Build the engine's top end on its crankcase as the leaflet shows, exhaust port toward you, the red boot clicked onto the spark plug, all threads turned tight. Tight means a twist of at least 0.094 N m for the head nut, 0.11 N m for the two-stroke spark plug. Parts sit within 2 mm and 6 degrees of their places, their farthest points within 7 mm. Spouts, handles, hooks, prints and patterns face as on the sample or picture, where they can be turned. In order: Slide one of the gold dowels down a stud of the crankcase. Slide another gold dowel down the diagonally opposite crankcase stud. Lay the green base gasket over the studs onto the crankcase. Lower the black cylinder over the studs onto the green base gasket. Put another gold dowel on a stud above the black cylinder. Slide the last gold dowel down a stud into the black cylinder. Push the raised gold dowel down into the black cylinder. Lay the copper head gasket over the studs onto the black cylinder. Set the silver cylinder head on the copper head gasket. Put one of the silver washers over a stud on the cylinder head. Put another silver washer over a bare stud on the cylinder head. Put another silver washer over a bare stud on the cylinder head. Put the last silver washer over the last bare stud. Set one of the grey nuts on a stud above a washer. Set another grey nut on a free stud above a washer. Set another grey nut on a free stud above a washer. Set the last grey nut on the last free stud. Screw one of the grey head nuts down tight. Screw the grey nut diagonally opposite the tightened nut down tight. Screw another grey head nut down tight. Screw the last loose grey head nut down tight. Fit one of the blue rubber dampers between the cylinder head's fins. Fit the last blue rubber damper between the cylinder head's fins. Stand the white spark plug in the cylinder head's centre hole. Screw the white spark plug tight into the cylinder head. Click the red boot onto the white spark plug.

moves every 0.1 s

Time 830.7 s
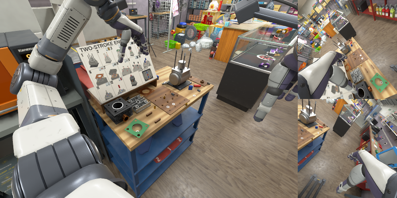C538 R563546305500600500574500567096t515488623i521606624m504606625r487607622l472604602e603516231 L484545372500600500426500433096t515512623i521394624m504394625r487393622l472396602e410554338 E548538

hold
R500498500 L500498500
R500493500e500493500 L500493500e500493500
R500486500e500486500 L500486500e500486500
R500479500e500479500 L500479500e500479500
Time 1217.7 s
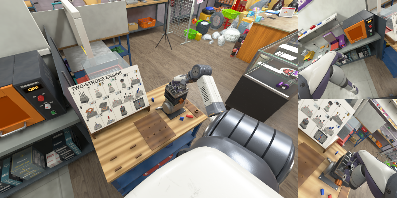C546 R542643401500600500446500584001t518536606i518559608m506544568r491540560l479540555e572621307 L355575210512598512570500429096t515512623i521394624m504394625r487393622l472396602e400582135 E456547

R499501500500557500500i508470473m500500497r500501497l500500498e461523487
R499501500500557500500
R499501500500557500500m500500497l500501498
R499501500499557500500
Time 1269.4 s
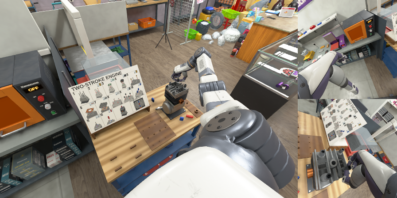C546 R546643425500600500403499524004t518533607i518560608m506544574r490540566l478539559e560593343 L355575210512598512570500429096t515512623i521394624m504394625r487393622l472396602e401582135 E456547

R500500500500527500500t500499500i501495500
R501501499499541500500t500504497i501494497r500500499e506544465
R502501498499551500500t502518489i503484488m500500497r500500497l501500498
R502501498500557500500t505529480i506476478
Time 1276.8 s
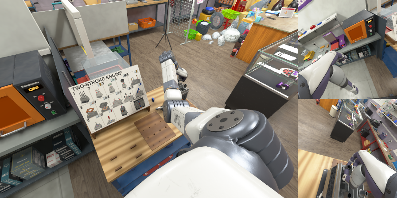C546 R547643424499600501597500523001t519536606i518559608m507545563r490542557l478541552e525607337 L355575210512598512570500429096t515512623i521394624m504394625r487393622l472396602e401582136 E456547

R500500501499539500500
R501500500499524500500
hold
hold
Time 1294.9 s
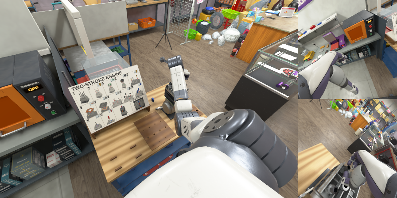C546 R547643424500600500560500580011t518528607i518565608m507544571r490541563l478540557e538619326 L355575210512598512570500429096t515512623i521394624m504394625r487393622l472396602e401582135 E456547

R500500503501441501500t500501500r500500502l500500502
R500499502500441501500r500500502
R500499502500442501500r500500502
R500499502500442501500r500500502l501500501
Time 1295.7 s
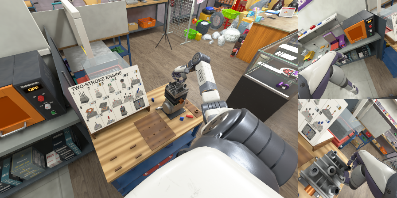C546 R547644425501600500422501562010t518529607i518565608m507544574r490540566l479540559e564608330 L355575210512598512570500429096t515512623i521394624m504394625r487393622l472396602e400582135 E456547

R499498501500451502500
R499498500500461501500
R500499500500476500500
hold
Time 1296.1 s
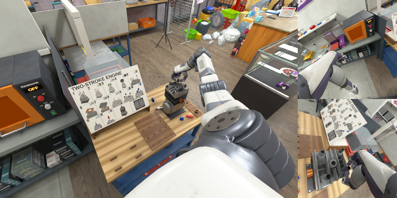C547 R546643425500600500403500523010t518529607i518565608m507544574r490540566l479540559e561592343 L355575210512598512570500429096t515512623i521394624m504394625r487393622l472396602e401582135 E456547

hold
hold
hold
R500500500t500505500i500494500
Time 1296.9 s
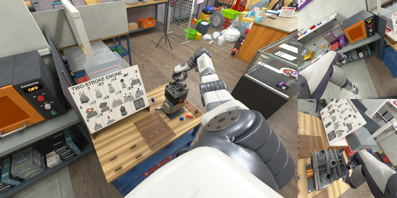C547 R546643425500600500403500525003t518533607i519558609m507544574r490540566l479540559e561592343 L355575210512598512570500429096t515512623i521394624m504394625r487393622l472396602e401582135 E456547

R500500500500527500500t501510493i502488492m500500499r500500498l500500499e510534474
R501500499500541500500t503523485i505479483m500500497r500500497l500500497
R502500499500551500500t505530478i507473476
R502500498500556500500t504529479m500500497r500500497l501500498e497541463
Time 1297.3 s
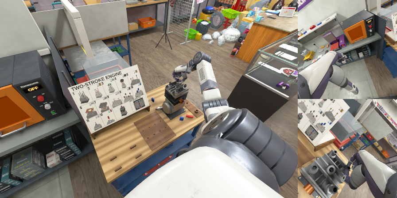C547 R547643425500600500424500565001t519534606i518558608m507544571r490540564l479540557e565606331 L355575210512598512570500429096t515512623i521394624m504394625r487393622l472396602e400582135 E456547

R501500498500558500500t504530477i508471475m500500497r500500497l501501498
R500500499500559500500m500500497l501501498
R500500499500559499500i508470474m500500497r500500497l500500498
R500500499499558499500m500500497l500500498
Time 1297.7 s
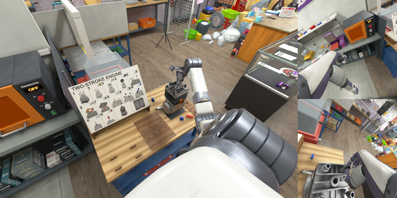C546 R547643424499600500490500599001t519536606i518559608m507544568r490540561l479540554e559618322 L355575210512598512570500429096t515512623i521394624m504394625r487393622l472396602e401582135 E456547

R499500500499558500500m500500497r500501497l500500498
R499500500499558500500
R499500500499559499500i508470473m500501497r500501498l500501498
R499500500499559499500
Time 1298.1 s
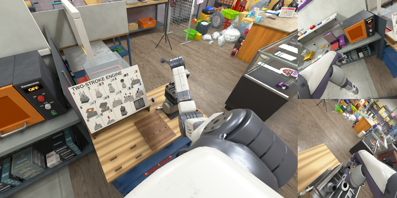C546 R547643424499600500569501572001t519536606i518559608m507545564r490541557l478541552e542619325 L355575210512598512570500429096t515512623i521394624m504394625r487393622l472396602e401582135 E456547

R499500500499558499500
R499500501499559500500r500501499
R500500501499557500500
R500500501499550500500
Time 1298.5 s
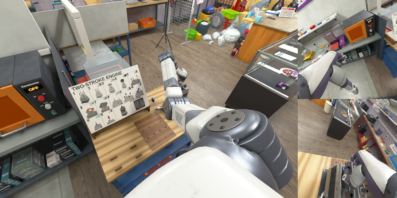C546 R547643423499600501599501514001t519536606i518559608m507545563r490542557l478541551e528607337 L355575210512598512570500429096t515512623i521394624m504394625r487393622l472396602e401582136 E456547

R500500501499539499500r499502499
R501499501499523499500
R501499500499510500500
hold
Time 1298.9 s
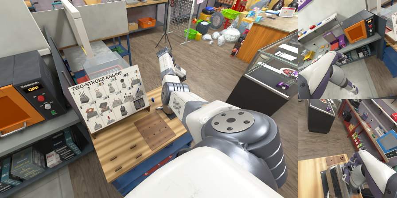C546 R546643423500600500597500478001t519536606i518559608m507545563r489543556l478541551e524595345 L355575210512598512570500429096t515512623i521394624m504394625r487393622l472396602e401582135 E456547

hold
Rt502523483i506475481
R502499501500496500500t500509495i502490495
R502500501500486500500t500499500i500501500
R502500501500473500500t500497500i499504500
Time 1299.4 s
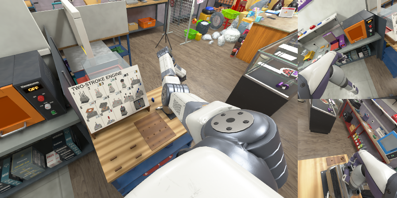C546 R547643423500600501599500483002t519535606i518559608m507545563r489543556l478541551e525597344 L355575210512598512570500429096t515512623i521394624m504394625r487393622l472396602e401582135 E456547

R502500501499458501500t500495500i499506500
R502500501499448500500t499494500i499506500m500499505r500498504l500500503
R502500500500443500500i500503500m500499506r500499503l500499503
R501499500501442500500t499499500i500501499m500500506r500498506l501498506e537533467
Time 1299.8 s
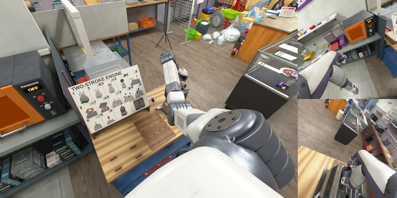C547 R547644424500600499590501544011t518528606i517565608m507544567r490542559l478541553e531613331 L355575210512598512570500429096t515512623i521394624m504394625r487393622l472396602e401582135 E456547

R500499501501442500500m499500506r500499504l501499503
R500499502501441500500m499500505r500500504l500500503
R500500502500442501500r500500502l500500502
R500500502500441501500i500499500m500500502r500500502
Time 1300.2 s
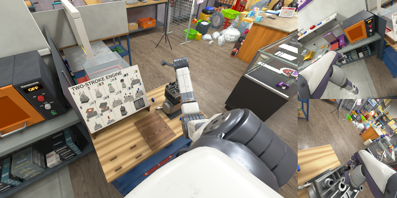C546 R547644424500600499535501594011t518529606i518565608m506544573r490541563l478540558e547620323 L355575210512598512570500429096t515512623i521394624m504394625r487393622l472396602e401582135 E456547

R501499502500442501500i500499500r500500502
R500499502501442501500r500500502l501500501
R500499502501442501500
R499500502500442501500r500499501
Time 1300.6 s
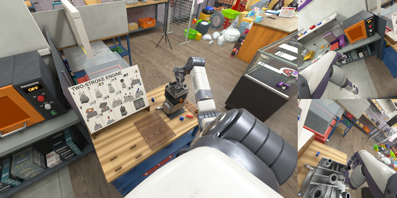C546 R547643424501600500460500592010t518529606i518565608m506544574r490541566l479540559e562614324 L355575210512598512570500429096t515512623i521394624m504394625r487393622l472396602e400582135 E456547

R499500502500441501500l500499501
R499499502500443501500
R500499501500451502500
R500498500499461501500
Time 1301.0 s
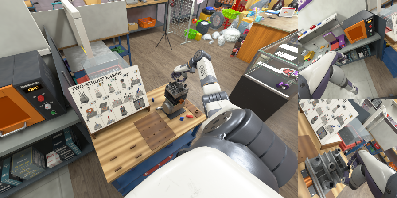C547 R546644425501600500412500547010t518529606i518565608m506544574r490540566l478539560e564599338 L355575210512598512570500429096t515512623i521394624m504394625r487393622l472396602e400582135 E456547

R500499499500476501500
hold
R500500499500498500500
hold
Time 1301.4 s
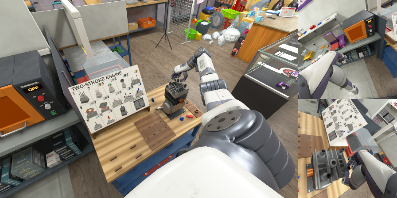C546 R546643425499600500402499521010t518529606i518565608m506544574r490540566l478539560e562591344 L355575210512598512570500429096t515512623i521394624m504394625r487393622l472396602e401582135 E456547

hold
Rt500505500i501495500
R500500500500501500500
R500500500500502500500i501495500
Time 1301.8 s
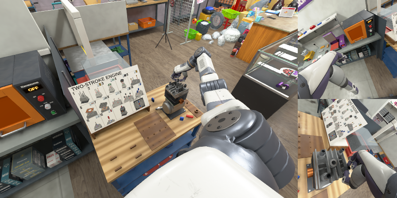C547 R546643425500600500402500521005t518532606i518561608m506544574r490540566l478539560e562591343 L355575210512598512570500429096t515512623i521394624m504394625r487393622l472396602e401582135 E456547

R500500500500504500500i500495500
R500500500500514500500t500497500i500495500
R500500500500527500500t500503497i500495497r500500499l501500499e510533475
R501501499500541500500t502517490i503485489m500500498r500500497l501501498
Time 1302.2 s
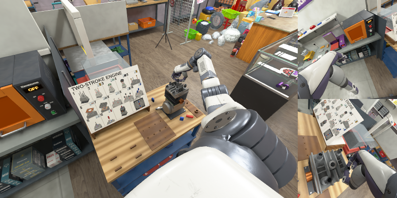C547 R546643425500600500407500538004t517532606i518557608m506544574r490540566l478539560e564597339 L355575210512598512570500429096t515512623i521394624m504394625r487393622l472396602e401582135 E456547

R503500499500551500500t504528481i506477480m500500497l501500497
R502500499500557500500t505530478i507474477m500500497r500500497l501500497e500540463
R501500498500558500500t504531477i507472475m500500497r500500497l501500497
R500500498500558500500m500500497r500500497
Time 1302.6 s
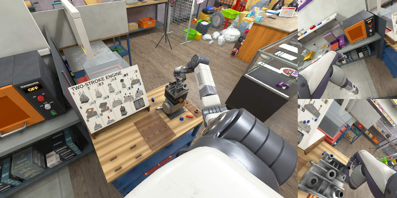C547 R547643425500600500446500584001t519535606i518558608m506544571r490540563l479539557e564612325 L355575210512598512570500429096t515512623i521394624m504394625r487393622l472396602e400582135 E456547

R500500499500558500500m500500497r500500497l500500498e470523487
R500500500500558500500i508470474m500500497r500501497l500500498
R499500500499559500500
R499500500499559500500m500500497r500501497l500501498
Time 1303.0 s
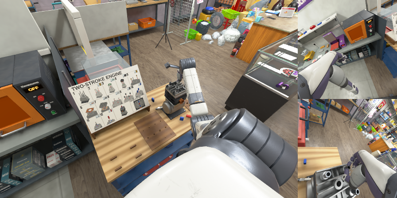C546 R547643424499600500528500596000t519536606i518559608m506544567r490540559l479539553e552620322 L355575210512598512571500429096t515512623i521394624m504394625r487393622l472396602e401582135 E456547

R500500500499559499500
R500500500499558499500t503528476i508470473m500500497r500501498
R500500501499559499500m500501498l500501499
R500500501499558500500
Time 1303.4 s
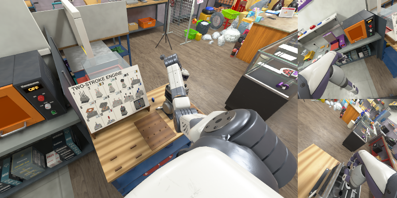C546 R547643423499600501587500549001t519536606i518559608m506544563r490541557l478540552e535615330 L355575210512598512570500429096t515512623i521394624m504394625r487393622l472396602e401582135 E456547

R500500501499557500500r500501499l500501499
R500500501499550500500
R500500501499539500500
R501500500499524500500
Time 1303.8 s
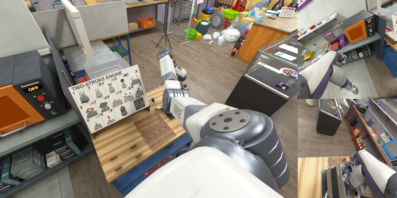C546 R547643423500600501599500486001t518536606i518560608m506545563r490542556l478541551e525599343 L355575210512598512570500429096t515512623i521394624m504394625r487393622l472396602e401582135 E456547

hold
hold
hold
R501500500500500500500
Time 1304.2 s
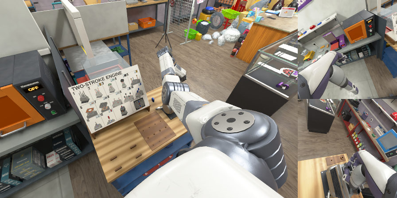C546 R546643423500600501597500477001t519536606i518559608m506545563r490542556l478541551e525595345 L355575210512598512570500429096t515512623i521394624m504394625r487393622l472396602e401582135 E456547

hold
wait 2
R501500500499499501500t503525481i507472478r499501500
R502500500499496501500t501512493i503486492r500501500
R502500500499485501500t500499500i500501500r500499500
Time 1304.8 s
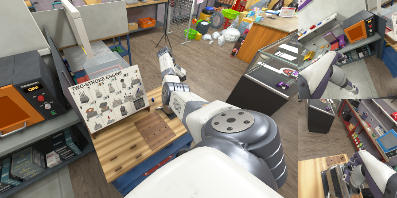C546 R546643423500600501598500478001t519536606i518559608m506545563r490543556l478541551e525595345 L355575210512598512570500429096t515512623i521394624m504394625r487393622l472396602e401582135 E456547

R502500501499473500500t500498500i500503500r500499500
R502500501499458500500t500496500i499506500
R502500501500448500500t499494500i499506500m500499504r500500503l500499503
R502500500500442500500t499494500i500503500m500498507r500499503
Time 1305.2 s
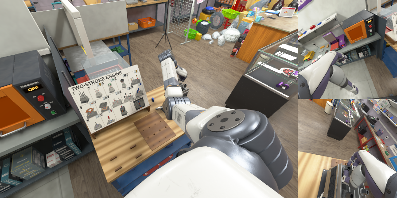C547 R547643424499600500597501525008t519531607i518564608m506544564r490542557l478541551e529610335 L355575210512598512570500429096t515512623i521394624m504394625r487393622l472396602e401582135 E456547

R501499500500441500500t499497500m500498507r500499507l501498506
R500500501500441500500t499500500m500500506r500499505
R500500502501441500500m500501504r500500503l500500503e545514478
R500500502501441500500t500501500m500501503r500500502l500500502
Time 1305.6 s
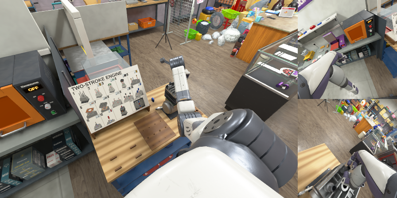C546 R547643424500600499552501585011t517528607i518565608m506543572r490540563l478539557e543620324 L355575210512598512570500429096t515512623i521394624m504394625r487393622l472396602e401582135 E456547

R500499501500441500500r500500502
R500499501500441501500m500500501r500500502
R500499502500441501500r500500502l501500501
R499500502501441501500
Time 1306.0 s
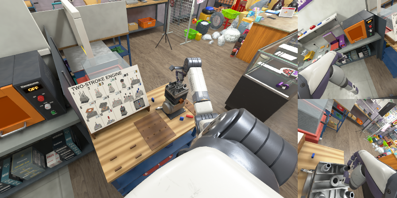C546 R547643424501600499478501598010t518529607i518565608m506543574r490540565l478539559e560616323 L355575210512598512570500429096t515512623i521394624m504394625r487393622l472396602e400582135 E456547

R499500502500441501500
R499500501500441501500e509463533
R499499502500443501500
R498499501500450502500
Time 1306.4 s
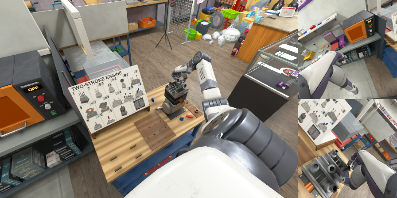C546 R546643425501600500416501555010t518529607i518565608m506543574r490540566l479539559e565603334 L355575210512598512570500429096t515512623i521394624m504394625r487393622l472396602e400582135 E456547

R499499500500460501500
R500499499500476501500
hold
hold
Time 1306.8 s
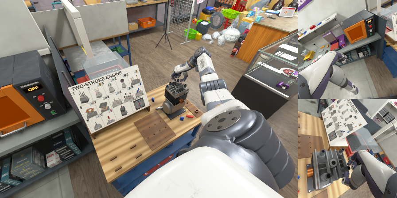C547 R547643425499600500402499521010t518529607i518565608m506543574r490540566l479539559e561591344 L355575210512598512570500429096t515512623i521394624m504394625r487393622l472396602e401582135 E456547

hold
hold
Rt500505500i500494500
R499501500500501500500
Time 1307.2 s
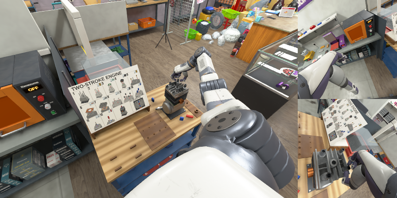C546 R546643425499600500402500521010t518529607i518565608m506543574r490540566l479539559e561591344 L355575210512598512570500429096t515512623i521394624m504394625r487393622l472396602e400582135 E456547

R499500500500502500500i501494500
R500500500500504500500i501494500
R500500500500514500500t500497500i501494500
R501500500500526500500t501504497i501494496r500500499
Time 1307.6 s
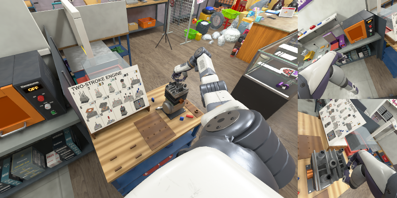C547 R546643425499600500404500528003t517532607i519557609m506543574r490540566l479539559e562594342 L355575210512598512570500429096t515512623i521394624m504394625r487393622l472396602e401582135 E456547

R502501500500541499500t502518489i503484487m500500497r500500497l500500498
R503500499500551500500t504529480i506476477e508544460
R502499498500557500500t504530478i506473475m500500497r500500497l501500497
R501499498500559500500t504531477i507471474m500500497r500500497
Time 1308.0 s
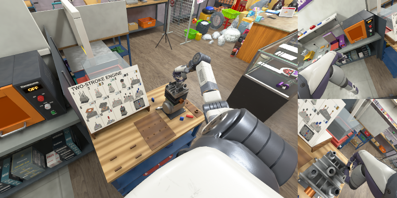C547 R547643425500600500430500572001t518534606i519558608m506544571r490540564l479539557e565609328 L355575210512598512570500429096t515512623i521394624m504394625r487393622l472396602e400582135 E456547

R501499498500558500500i507470473m500500497r500500497l501501498e481529478
R500500499500558500500m500500497r500500497l500500498
R500500500500558500500i508469472m500500497r500500497l500500498
R500500500500558499500
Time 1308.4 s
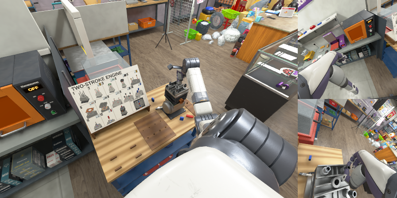C546 R547643424499600500500500600000t519536606i518559609m506544568r490540560l479540555e556619322 L355575210512598512570500429096t515512623i521394624m504394625r487393622l472396602e400582135 E456547

R500500500499558499500m500500497r500501497l500501498
R500500500499559499500
R500500500499559500500
R500500500499559500500m500501498r499501499l500501499
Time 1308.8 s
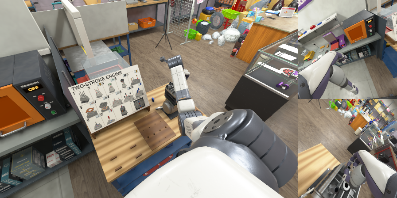C546 R547643424499600500575501566000t519536606i518559609m506544564r491541557l479540552e540617327 L355575210512598512570500429096t515512623i521394624m504394625r487393622l472396602e401582135 E456547

R500500500499559500500
R500500500499557499500
R500499500499550499500r500501499l500501499
R500499500499539500500
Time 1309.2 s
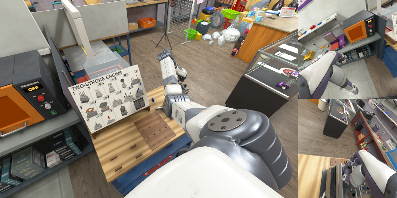C546 R547643423500600501600500498001t519536606i518559609m506545563r490542556l478542551e527603340 L355575210512598512570500429096t515512623i521394624m504394625r487393622l472396602e401582135 E456547

R501499500499524500500
hold
hold
hold
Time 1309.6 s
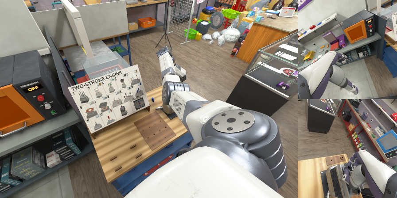C547 R546643423500600500597500477001t518536606i518559609m506545563r490542556l478542551e525594345 L355575210512598512570500429096t515512623i521394624m504394625r487393622l472396602e401582135 E456547

R501500500500500500500
hold
hold
hold
R501499500500499501500t503525481i507471477
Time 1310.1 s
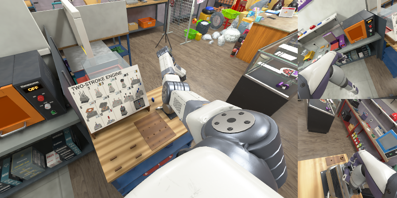C547 R546643423500600500597500477001t518536606i518559609m506545563r490542556l478542551e525594346 L355575210512598512570500429096t515512623i521394624m504394625r487393622l472396602e401582135 E456547

R502499500500496501500t501512493i503486492
R502499500500486501500t500499500i500501500
R502500500500473500500t500498500i500503500
R502500500500458500500t500496501i499506500
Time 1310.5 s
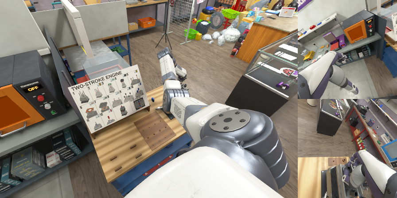C547 R547643423500600500600500493003t519534607i518560609m506545563r490542556l478542551e526601342 L355575210512598512570500429096t515512623i521394624m504394625r487393622l472396602e401582135 E456547

R502500500500448500500t499494499i499507499m500499504r500500503l500498503
R501500500500442500500t499495499i500504499m500498507r500499503l500499503
R501500501500441500500t499497499i500501499m500499508r500498507l501498505
R501500501501441500500t499500500m500500506r500499504l500499503
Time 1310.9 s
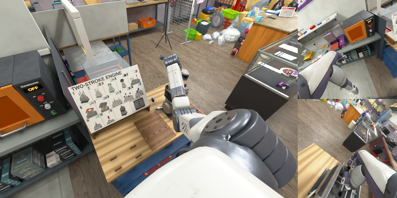C546 R547643424500600499575501567011t518528606i518565608m506543570r490541561l478540555e536616329 L355575210512598512570500429096t515512623i521394624m504394625r487393622l472396602e400582135 E456547

R500499502501441500500t500501500i500499500m500501504l500500503e546514477
R500499501501441501500r500500502l500500503
R500499501500441501500t500501500m500500502l501500502
R500500501501441501500r500500502
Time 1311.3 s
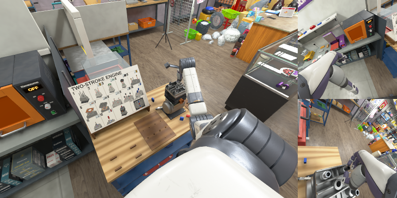C546 R547643424500600499517501599010t518529606i518565608m506544573r490541563l478540558e553619322 L355575210512598512570500429096t515512623i521394624m504394625r487393622l472396602e400582135 E456547

R499499502501441501500r500500502l501500501
R498499502501441501500
R499499502500441501500l500499501e520469524
R499500501500441501500
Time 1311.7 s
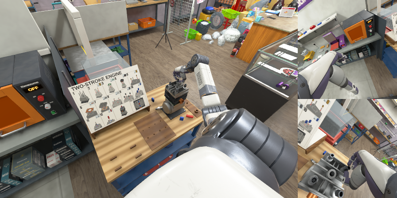C546 R547643425501600499436501577010t518529606i518565608m506543574r490541565l479539559e565611327 L355575210512598512570500429096t515512623i521394624m504394625r487393622l472396602e400582135 E456547

R498500501500442501500r500500501
R498499501501450501500
R499499500501461501500
R500499499500476501500
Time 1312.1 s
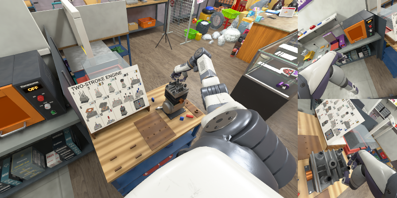C547 R546643425500600500405500530010t517529606i518565608m506543574r490541566l478539560e563595341 L355575210512598512570500429096t515512623i521394624m504394625r487393622l472396602e400582135 E456547

hold
hold
hold
hold
Rt500505500i500495500
